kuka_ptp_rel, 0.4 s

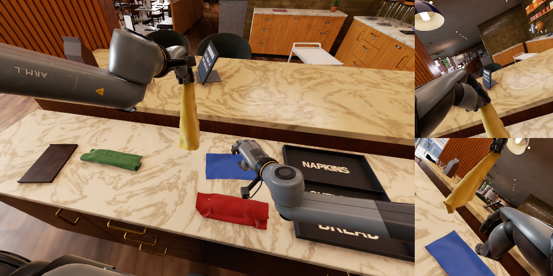R joints 54 66 -89 129 -18 -47 98, 505 -20 171, 41 24 -88, 77 43 47, 26, tips 16 25 123, 25 68 125, 6 68 125, -15 68 121. L joints -17 139 22 132 43 -35 122, 578 162 414, 43 -20 -88, -90 -17 -40, 0, tips 12 -47 122, 23 -45 123, 6 -57 127, -12 -44 119. Torso joints 807. Base. Head 12 46. Camera 129 17 643, 68 14 -72, 20 -98 0

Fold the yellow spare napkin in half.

R: GRIP(26.3)
L: PTP_REL {A1 -5.78, A2 -0.23, A3 10.19, A4 -1.44, A5 14.05, A6 -8.38, A7 0.17}
L: GRIP(0.5)
